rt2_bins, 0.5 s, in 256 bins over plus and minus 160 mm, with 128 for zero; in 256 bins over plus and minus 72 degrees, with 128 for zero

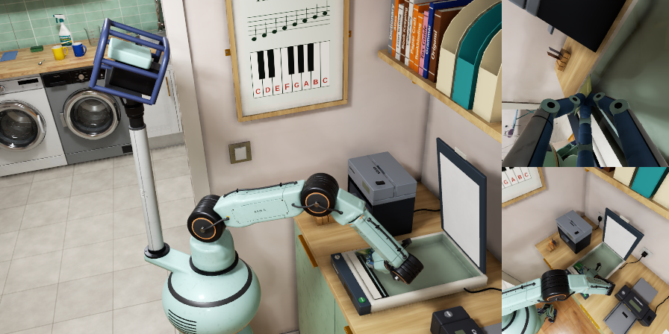R 317 -437 91, 61 62 -49, -35 -34 -87, 0, tips 0 -8 147, 6 4 146, -6 4 146. Camera -1024 -886 1303, 70 49 -51, 53 -85 -8

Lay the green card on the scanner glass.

0 125 126 124 128 128 128 255 128 128 128 128 128 128 128 128 128
